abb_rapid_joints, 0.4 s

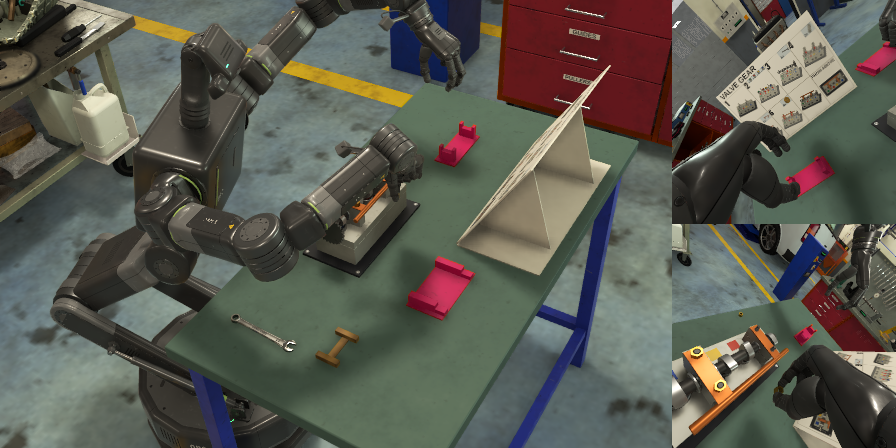R joints 120 30 -87 81 127 -74 -38, 525 -45 991, 0 0 -100, -2 100 0, 0, tips 15 36 124, 16 58 125, 7 45 63, -10 41 57, -21 41 52. L joints 141 55 -102 88 104 -75 12, 568 284 1062, 0 0 -100, -93 37 0, 46, tips 14 -16 125, 24 -76 125, 6 -77 125, -10 -40 66, -21 -39 59. Torso joints 152. Camera 797 -1372 2119, -22 71 -67, 97 23 -7
T_ROB_R: MoveAbsJ [120.2,30.4,-87.3,81.3,126.5,-74.5,-38.4], vmax, fine, tool0;
T_ROB_R: g_MoveTo 0.5;
T_ROB_R: Set_thumb [15.2,35.8,124.5];
T_ROB_R: Set_index [15.8,58.0,125.4];
T_ROB_R: Set_middle [6.9,44.6,63.4];
T_ROB_R: Set_ring [-10.1,40.9,57.2];
T_ROB_R: Set_little [-21.4,40.8,51.9];
T_ROB_L: MoveAbsJ [140.9,54.7,-101.7,87.7,103.7,-74.7,12.4], vmax, fine, tool0;
T_ROB_L: g_MoveTo 45.6;
T_ROB_L: Set_thumb [14.5,-16.1,124.8];
T_ROB_L: Set_index [23.9,-76.4,125.2];
T_ROB_L: Set_middle [6.0,-77.1,124.9];
T_ROB_L: Set_ring [-10.1,-39.9,66.3];
T_ROB_L: Set_little [-21.0,-39.1,59.3];
Set_torso [152.1];

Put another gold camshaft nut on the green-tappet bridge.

T_ROB_R: MoveAbsJ [121.2,21.0,-84.0,73.8,132.9,-83.6,-49.4], vmax, fine, tool0;
T_ROB_R: g_MoveTo 0.4;
T_ROB_R: Set_thumb [16.9,47.0,121.2];
T_ROB_R: Set_index [17.6,48.0,121.9];
T_ROB_R: Set_middle [6.9,45.3,63.0];
T_ROB_R: Set_ring [-9.9,42.3,55.8];
T_ROB_R: Set_little [-21.0,40.6,51.8];
T_ROB_L: MoveAbsJ [140.9,54.8,-101.8,87.7,103.7,-74.6,12.4], vmax, fine, tool0;
T_ROB_L: g_MoveTo 46.1;
T_ROB_L: Set_thumb [14.6,-15.8,124.0];
T_ROB_L: Set_index [24.0,-76.5,125.1];
T_ROB_L: Set_middle [5.9,-77.2,124.9];
T_ROB_L: Set_ring [-10.2,-40.1,65.6];
T_ROB_L: Set_little [-20.6,-39.1,59.5];
